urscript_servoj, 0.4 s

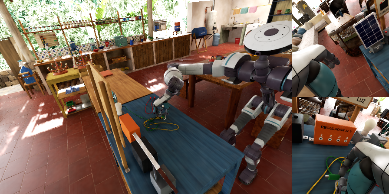R joints 114 62 -75 121 -128 86 -88, 742 -269 72, 8 18 -98, 86 -52 -2, 0, tips 21 44 134, 28 65 135, 9 56 79. L joints 117 59 -32 113 74 -113 39, 657 355 381, 0 0 -100, -100 0 0, 119, tips 21 14 152, 30 -130 154, 6 -130 154. Torso joints 276. Base. Camera 1157 395 676, -37 -79 -48, -87 48 -11
servoj([1.9917, 1.0845, -1.3031, 2.1091, -2.2366, 1.5005, -1.5383]) # right
rq_move(255) # right
set_thumb([0.021, 0.044, 0.134]) # right
set_index([0.028, 0.065, 0.135]) # right
set_middle([0.009, 0.056, 0.079]) # right
servoj([2.0408, 1.0220, -0.5551, 1.9683, 1.2967, -1.9667, 0.6845]) # left
rq_move(0) # left
set_thumb([0.021, 0.014, 0.152]) # left
set_index([0.030, -0.130, 0.154]) # left
set_middle([0.006, -0.130, 0.154]) # left
set_torso([0.276])
set_base([0.000, 0.000, 0.0000])

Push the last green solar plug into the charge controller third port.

servoj([2.0094, 0.9138, -1.3288, 1.9419, -2.2977, 1.8753, -1.0489]) # right
set_thumb([0.025, 0.053, 0.129]) # right
set_index([0.029, 0.058, 0.131]) # right
set_middle([0.009, 0.055, 0.079]) # right
servoj([2.0424, 1.0217, -0.5541, 1.9673, 1.2979, -1.9674, 0.6843]) # left
set_base([0.000, 0.000, 0.0006])
